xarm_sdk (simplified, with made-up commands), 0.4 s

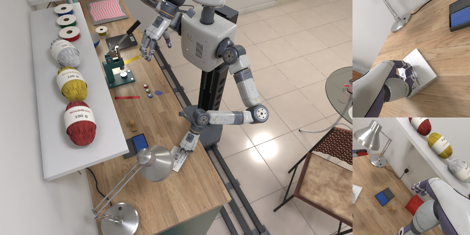R 497 119 514, 2 0 -100, 100 0 2, 96, tips 15 -12 123, 21 106 124, 4 106 125, -13 107 122, -28 104 102. L 549 340 13, 6 1 -100, -97 -22 -7, 0, tips 32 -78 94, 28 -109 122, 6 -40 64, -10 -38 59, -22 -37 54. Base. Camera 988 728 1135, -41 -42 -81, -72 70 0
right.set_servo_cartesian([496.6, 119.0, 513.8, 179.0, -0.2, 90.0])
right.set_gripper_position(850)
right.move_thumb(15.0, -12.0, 123.1)
right.move_index(21.1, 105.6, 124.2)
right.move_middle(4.0, 106.3, 125.3)
right.move_ring(-12.5, 106.7, 121.6)
right.move_little(-28.1, 104.4, 102.2)
left.set_servo_cartesian([548.7, 339.7, 12.9, -176.3, -0.2, -77.2])
left.set_gripper_position(0)
left.move_thumb(32.4, -78.1, 94.3)
left.move_index(28.3, -108.7, 121.7)
left.move_middle(5.8, -40.1, 63.8)
left.move_ring(-9.9, -37.5, 58.7)
left.move_little(-21.8, -37.3, 54.4)
base.move(0.0, 0.0, 0.0)

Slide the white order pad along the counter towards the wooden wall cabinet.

right.set_servo_cartesian([497.4, 119.5, 513.4, 179.0, -0.1, 90.0])
left.set_servo_cartesian([578.6, 417.1, 9.8, -176.8, -0.1, -62.3])
left.move_thumb(33.1, -77.9, 94.4)
left.move_index(27.4, -108.4, 121.8)
left.move_middle(5.8, -40.1, 63.7)
left.move_ring(-10.4, -38.0, 58.4)
left.move_little(-21.9, -37.3, 55.0)
base.move(0.0, -0.1, 0.0)
